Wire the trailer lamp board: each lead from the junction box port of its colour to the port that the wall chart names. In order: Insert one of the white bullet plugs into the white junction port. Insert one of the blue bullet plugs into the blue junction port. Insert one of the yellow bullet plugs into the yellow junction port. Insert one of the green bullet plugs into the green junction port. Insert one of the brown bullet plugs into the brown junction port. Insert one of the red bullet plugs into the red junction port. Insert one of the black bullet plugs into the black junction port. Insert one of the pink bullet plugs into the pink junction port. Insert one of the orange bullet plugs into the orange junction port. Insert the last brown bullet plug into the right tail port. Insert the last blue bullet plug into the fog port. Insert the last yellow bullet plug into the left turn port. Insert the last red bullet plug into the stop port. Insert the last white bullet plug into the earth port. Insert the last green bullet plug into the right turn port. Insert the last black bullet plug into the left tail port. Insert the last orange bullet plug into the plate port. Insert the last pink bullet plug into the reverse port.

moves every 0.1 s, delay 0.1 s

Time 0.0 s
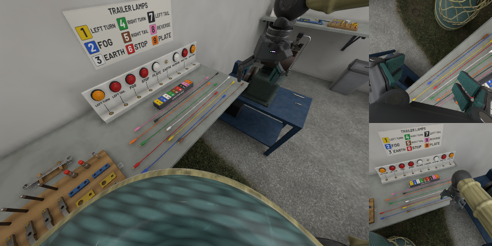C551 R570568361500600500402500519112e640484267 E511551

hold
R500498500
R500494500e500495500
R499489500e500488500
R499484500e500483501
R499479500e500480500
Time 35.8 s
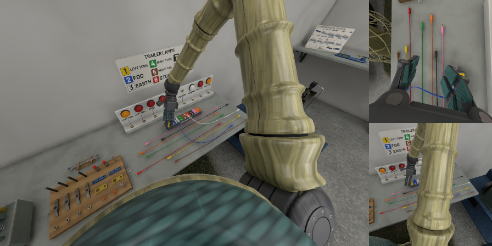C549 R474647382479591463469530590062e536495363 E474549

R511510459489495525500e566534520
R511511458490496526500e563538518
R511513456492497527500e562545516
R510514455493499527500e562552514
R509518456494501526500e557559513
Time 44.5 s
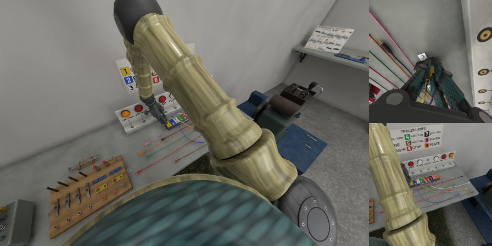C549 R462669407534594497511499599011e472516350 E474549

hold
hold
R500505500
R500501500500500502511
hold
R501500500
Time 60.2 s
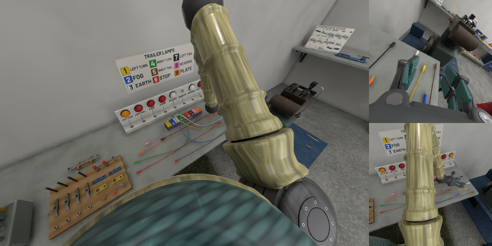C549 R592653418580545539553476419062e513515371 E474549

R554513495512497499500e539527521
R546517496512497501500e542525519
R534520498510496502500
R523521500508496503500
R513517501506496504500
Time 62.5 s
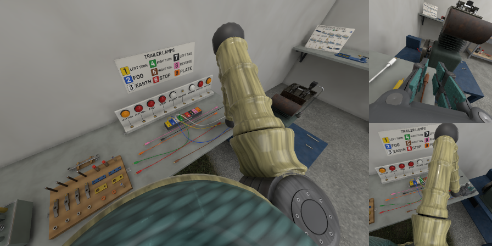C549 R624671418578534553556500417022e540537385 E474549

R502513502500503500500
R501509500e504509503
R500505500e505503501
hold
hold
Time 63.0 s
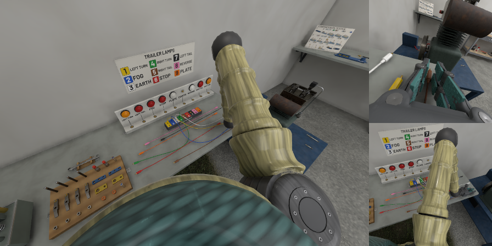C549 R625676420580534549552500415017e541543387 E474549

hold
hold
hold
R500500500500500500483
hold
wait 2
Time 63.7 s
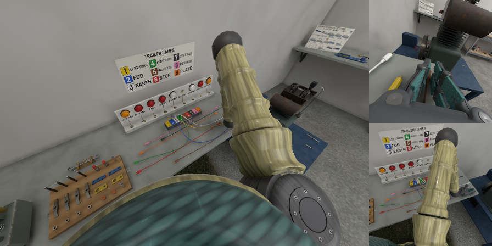C549 R625676419580534549552500415011e541543386 E474549

R499497499
R498494499
R493488499499500500500
R486482499498501499500
R475478499495502499500
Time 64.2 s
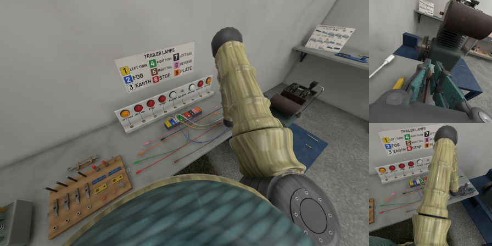C549 R623674419580534549552500415011e540540385 E474549

R462476501492502499500e468471488
R452477503489502499500e462467484
R445479504487503500500e462467481
R442480505485503502500e468467479
R442480506484502503500e479464479
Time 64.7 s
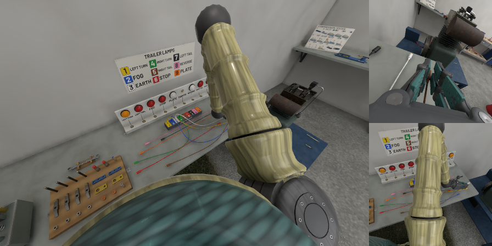C549 R599661420582542538549483414011e523525378 E474549

R442480506484501506500e494463480
R443480506484501508500e510463482
R444482507483500510500e526465485
R445485507482499513500e538470489
R446489507481498515500e548479495
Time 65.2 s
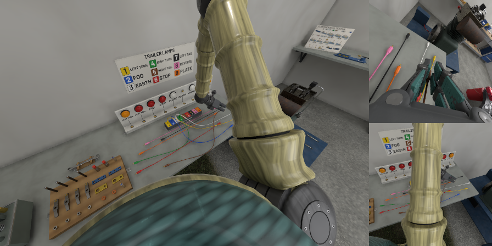C549 R571652423577560523551466421011e522506368 E474549

R446494506481497517500e554490501
R448498506482496519500e557501505
R451501507482495520500
R453502506483495521500
R454502505484494522500
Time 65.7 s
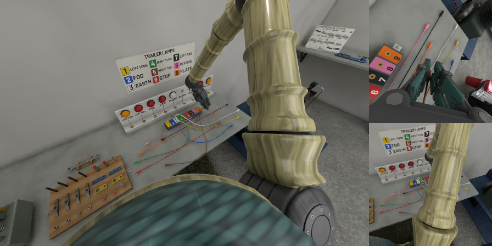C549 R540649427549587500570460440011e548502368 E474549

R455503505485493522500
R456504505486492522500
R456505505487491523500e540538513
R457505504488491523500
R461507504490492522500
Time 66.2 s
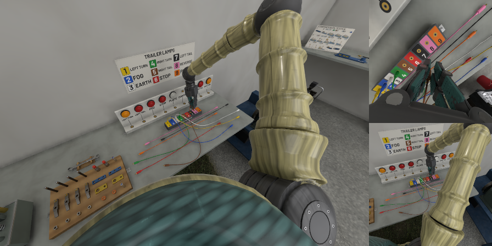C549 R515651429513597479590480461011e570517375 E474549

R464511503492493519500
R471514502494495514500
R479515501497497508500
R487514500499499504500
R493510499
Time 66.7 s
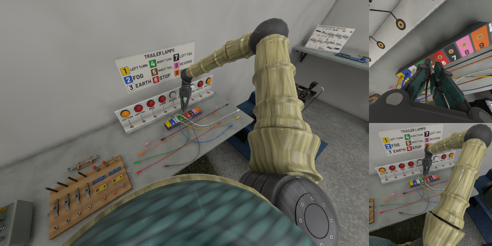C549 R499658431492595469596499472011e575534380 E474549

R496505500500500501500
hold
R500501499
hold
hold
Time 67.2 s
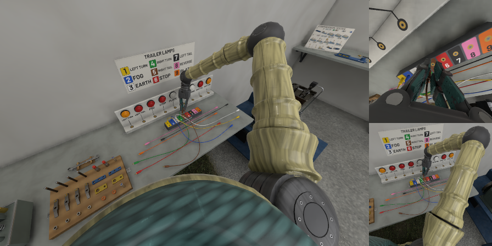C549 R498660431490594469596500472011e574536382 E474549

hold
hold
hold
hold
hold
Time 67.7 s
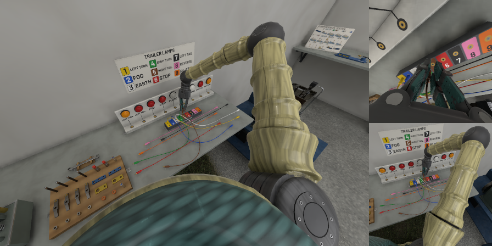C549 R498660431490594468596500472011e574536382 E474549

hold
hold
hold
R503505498
R506511498
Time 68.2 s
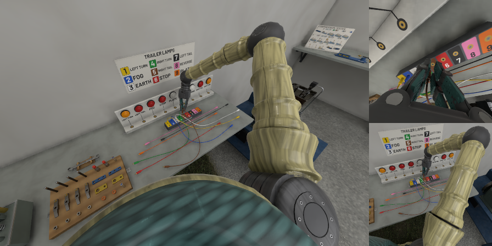C549 R498661431490594469596500472011e574536382 E474549

R505512498
R501509499
R499507500
R499506500
R500507500
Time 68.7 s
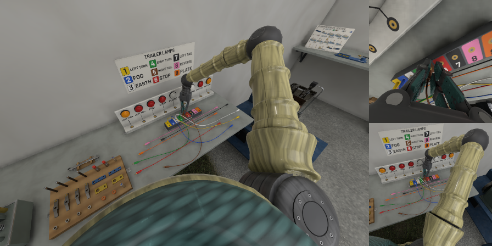C549 R500666430491594468596500472011e574539383 E474549

R500510500
R500512500
R500512500
R500512500
R500510500
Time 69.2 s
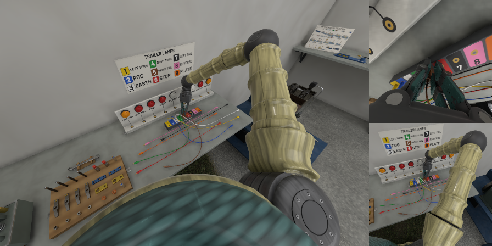C549 R500669431490594467596500472011e573542384 E474549

hold
R500511500
hold
hold
hold
R500505500
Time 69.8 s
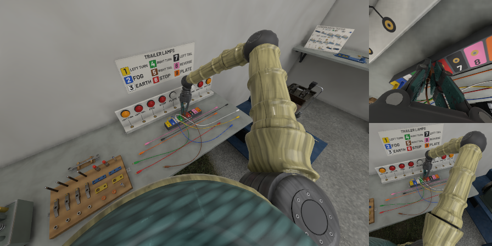C549 R500669431490594467596500473011e573542384 E474549

R500500500502500499511
R500499500
R500499500501500500500
hold
R500498500
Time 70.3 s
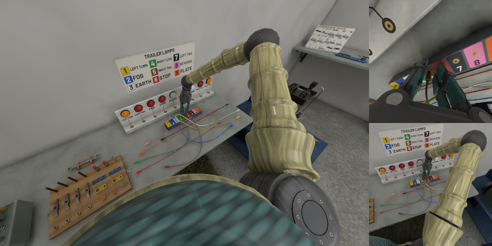C549 R500669431491594468596500473022e573541383 E474549

R499494500
R500489500
R502480499501501498500
R505473498502503496500
R510469497504505492500e501470490
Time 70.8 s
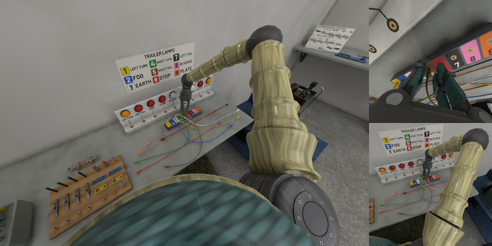C549 R501664431491595469596499472022e574537382 E474549

R517470495506507487500e494463488
R522473494508509482500e482455485
R525478493511511479540e470453484
R526483491513511477500e460454483
R527487490513510476500e452459484
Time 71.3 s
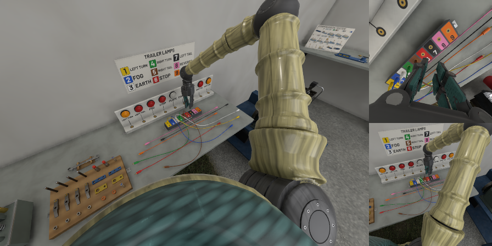C549 R509651429509597479590483459022e568516375 E474549

R528493489514509476500
R529499488515508477500
R530504486515508477500
R532507484516507477500
R535510483518506478500
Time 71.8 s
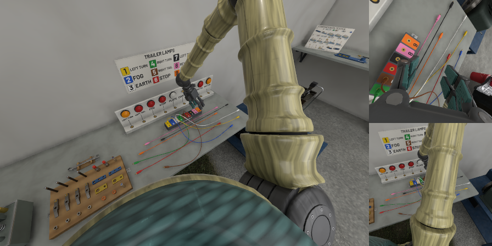C549 R526647422551586501565463434062e539500367 E474549

R537511482520505480500e423510487
R541512481521503481500e425521489
R544513480521502482500
R543517482523500485500
R540522484524498489500
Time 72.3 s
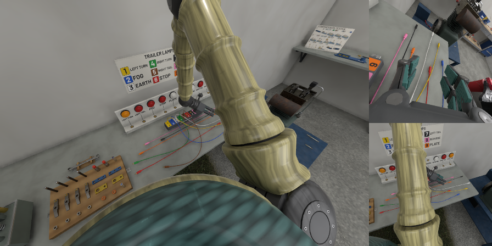C549 R548652413579558523546471416062e498507360 E474549

R531525487521497493500e449560500
R522526492518497496500e467555504
R514522496513497498500e484541507
R507516498508497500500e498524508
R502507499504498500500e503510506
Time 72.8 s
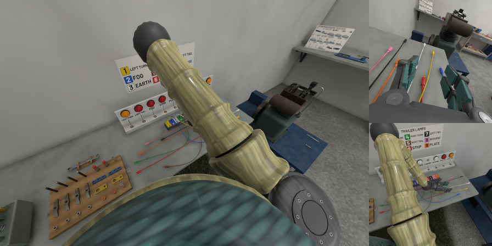C549 R563665407583536543547497412062e475534360 E474549

Re501504502
hold
hold
hold
hold
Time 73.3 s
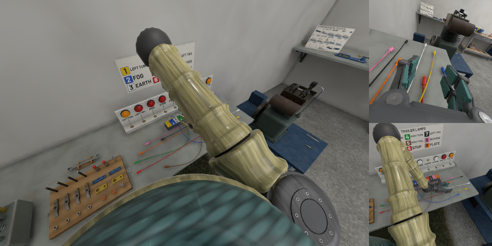C549 R564666407582534546549500413062e475536362 E474549

R501500500
hold
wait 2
R501503500501499500460
R502508501501497500460
R502514503500496500460
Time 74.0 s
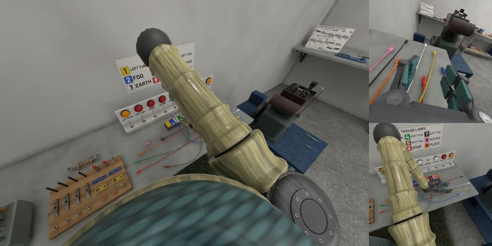C549 R565667408582534547549500413062e475537362 E474549

R502518504500495500468
R502517503500496500500
R501514501500497500500
R500509500
R500506499
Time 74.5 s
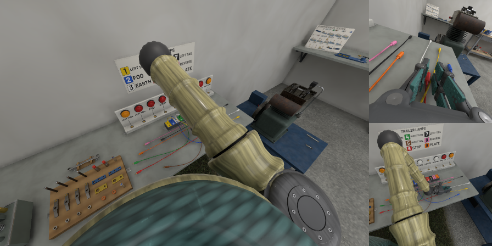C549 R566675409579534552555500417017e474546364 E474549

hold
hold
R500503500
hold
hold
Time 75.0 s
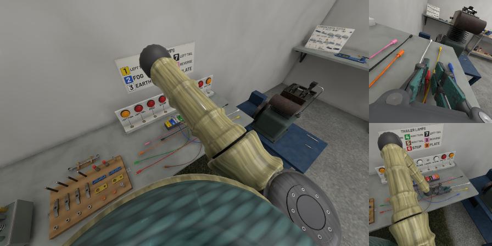C549 R566676409578533553556500417017e474548365 E474549

R499501499
R499500499499500501483
R499500499
hold
hold
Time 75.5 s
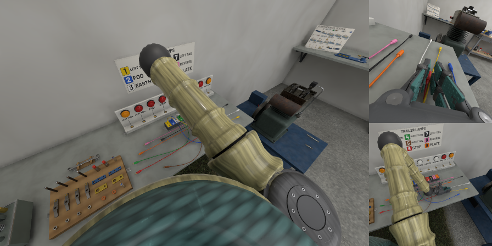C549 R565676409578533553556500417011e474547365 E474549

R499499500
R499496499
R497491499
R489483501497501499500e499478493
R480475504493502499500e500465489
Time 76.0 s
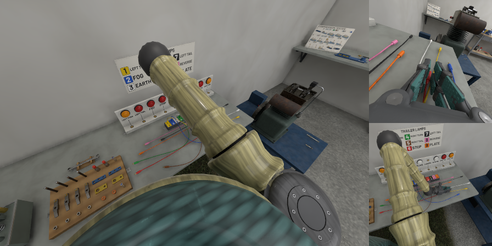C549 R565674409578534553556500417011e474545364 E474549

R471470509488504500500e505452486
R464469514483505501500e516446488
R463471517479505503500e535443496
R464474518478504506500e552446504
R466477519477503510500e566452510
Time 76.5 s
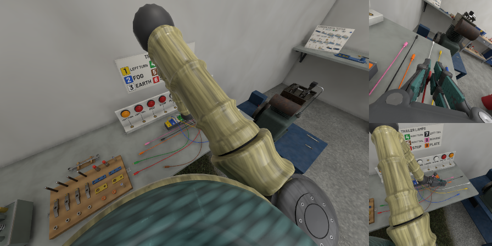C549 R549659414581547537550479416011e481520359 E474549

R468479519476502513500e577461514
R470483517476501516500e583473516
R474490516478499518500e582487518
R477496515479498519500e579500519
R479500514480497520500e575511519
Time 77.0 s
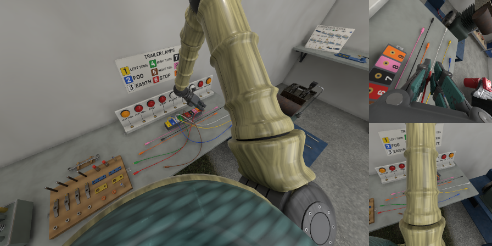C549 R533650422568573511555459428011e520502365 E474549

R480503513481496522500
R481503512482495523500
R482504511484493523500
R482505511485493523500
R482506510486492524500
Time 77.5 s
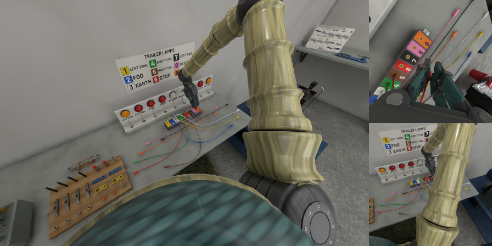C549 R521650429535592485577462448011e556512374 E474549

R483507509488492525500
R484509508490492523500
R484512508492493520500
R485515506495495514500
R487517504497497509500
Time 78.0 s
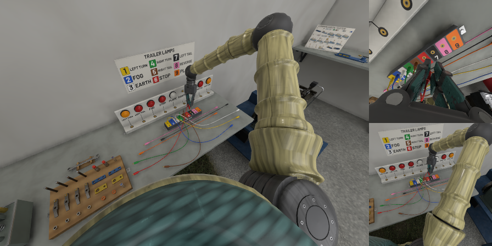C549 R510654435496594465595493469011e575532380 E474549

R491515502
R495510500
R497505499
R498502499
hold
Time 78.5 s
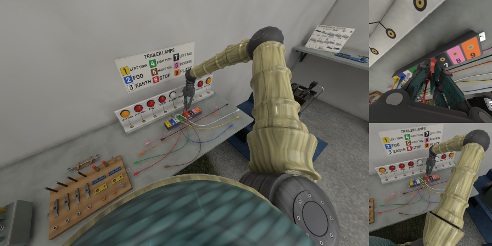C549 R506661436489592462596500472011e575540382 E474549

hold
hold
hold
hold
hold
